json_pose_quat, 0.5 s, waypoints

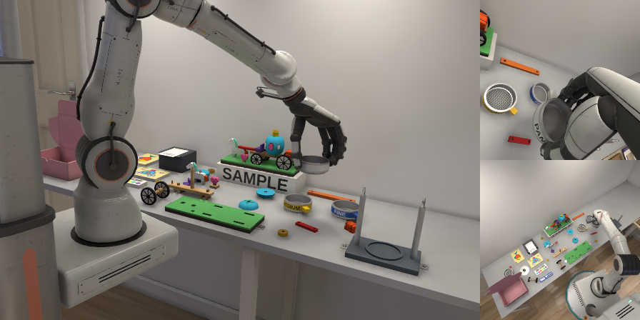R 596 -235 206, -6 -16 -99, 93 -36 1, 85, tips 22 12 177, 30 119 178, 6 117 178, -18 112 173, -39 115 155. Base. Camera -429 -768 532, 75 59 -28, 63 -78 5
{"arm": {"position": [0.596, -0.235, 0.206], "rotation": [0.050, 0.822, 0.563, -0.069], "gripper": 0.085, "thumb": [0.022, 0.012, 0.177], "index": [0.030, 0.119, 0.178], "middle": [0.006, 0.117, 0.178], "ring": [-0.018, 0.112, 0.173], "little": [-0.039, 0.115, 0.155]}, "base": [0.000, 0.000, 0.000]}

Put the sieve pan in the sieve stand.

{"arm": {"position": [0.575, -0.412, 0.262], "rotation": [0.068, 0.722, 0.686, -0.064], "gripper": 0.070, "thumb": [0.022, 0.030, 0.176], "index": [0.030, 0.108, 0.178], "middle": [0.006, 0.110, 0.177], "ring": [-0.018, 0.113, 0.173]}}
